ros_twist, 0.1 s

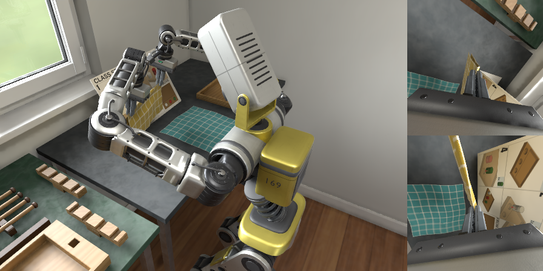R 545 -174 1116, 24 7 -97, 94 23 24, 3. L 484 66 1115, 23 6 -97, 94 23 24, 3. Base. Camera -200 670 1660, 42 -68 -60, -85 -53 0

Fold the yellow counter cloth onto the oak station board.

right_twist: {linear: {x: 0.000, y: 0.000, z: 0.000}, angular: {x: 0.00, y: 0.00, z: 0.00}}
right_gripper: {position: 0.005}
left_twist: {linear: {x: 0.000, y: 0.000, z: 0.000}, angular: {x: 0.00, y: 0.00, z: 0.00}}
left_gripper: {position: 0.004}
cmd_vel: {linear: {x: -0.004, y: 0.000}, angular: {z: -0.01}}
